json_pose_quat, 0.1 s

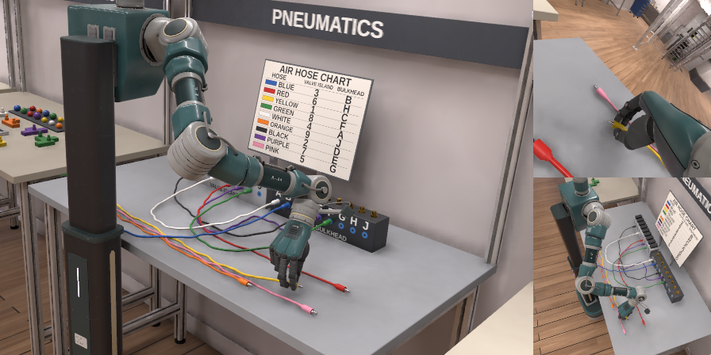R 10 -543 30, 0 0 -100, -100 -6 0, 9, tips 15 34 124, 23 57 126, 6 58 124, -10 40 59, -21 40 53. Base. Camera -1106 -1118 714, 81 48 -32, 53 -85 6
{"arm": {"position": [0.010, -0.543, 0.030], "rotation": [0.001, 0.728, -0.685, 0.000], "gripper": 0.009, "thumb": [0.015, 0.034, 0.124], "index": [0.023, 0.057, 0.126], "middle": [0.006, 0.058, 0.124], "ring": [-0.010, 0.040, 0.059], "little": [-0.021, 0.040, 0.053]}, "base": [0.000, 0.000, 0.000]}

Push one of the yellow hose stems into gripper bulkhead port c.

{"arm": {"position": [0.025, -0.537, 0.059], "rotation": [0.001, 0.749, -0.663, -0.004], "gripper": 0.000, "thumb": [0.017, 0.048, 0.119], "index": [0.022, 0.048, 0.122], "middle": [0.005, 0.053, 0.122], "ring": [-0.010, 0.041, 0.057], "little": [-0.021, 0.040, 0.052]}}
